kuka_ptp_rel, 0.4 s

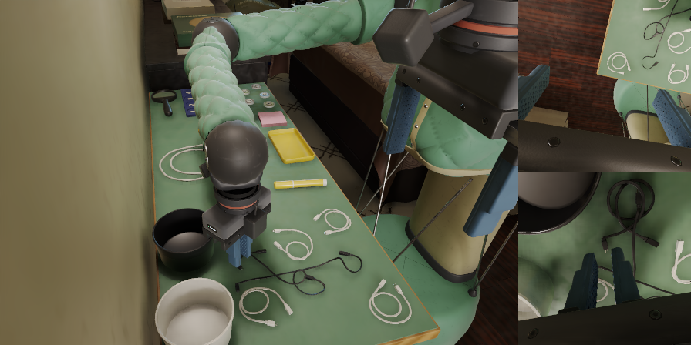R joints 86 1 -89 89 86 -90 142, 671 287 41, -1 0 -100, -81 -59 1, 16. L joints 91 81 -60 123 108 -115 46, 530 479 323, 0 0 -100, 0 -100 0, 110. Torso joints 452. Camera 751 686 514, -22 -78 -59, -97 26 1

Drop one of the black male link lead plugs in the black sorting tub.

R: PTP_REL {A1 -0.35, A2 -0.06, A3 -0.21, A4 -0.11, A5 -0.35, A6 0.23, A7 0.01}
L: PTP_REL {A1 -0.01, A2 -0.07, A3 0.02, A4 0.01, A5 0.01, A6 0.00, A7 0.05}
